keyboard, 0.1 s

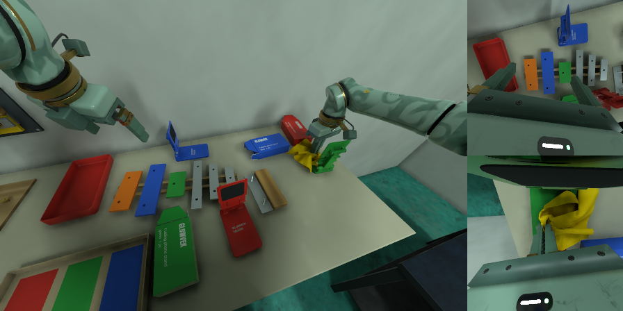R 302 395 424, 1 100 0, -90 0 -44, 3. L -261 211 286, -2 93 37, 99 8 -15, 110. Base. Camera 1239, 0 71 71, 100 0 0

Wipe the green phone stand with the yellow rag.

R> z2
